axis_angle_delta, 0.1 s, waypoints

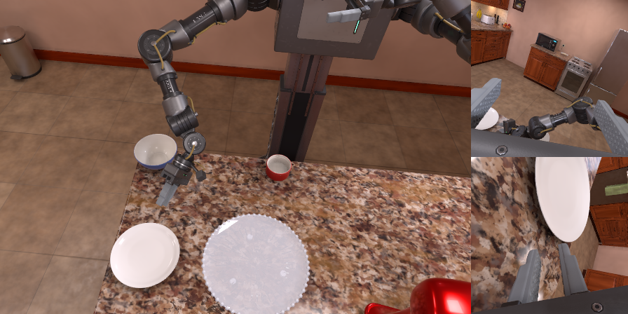R 638 -489 57, 72 -38 -57, 51 -27 82, 22. L 402 -104 609, 31 -95 -7, -94 -32 12, 110. Camera 1175 -253 956, -64 -2 -77, -8 100 4

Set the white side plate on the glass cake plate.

right position: 0.0 0.0 0.1; rotation: 0.81 -0.51 -0.29 0.3
left position: 0.0 0.0 0.0
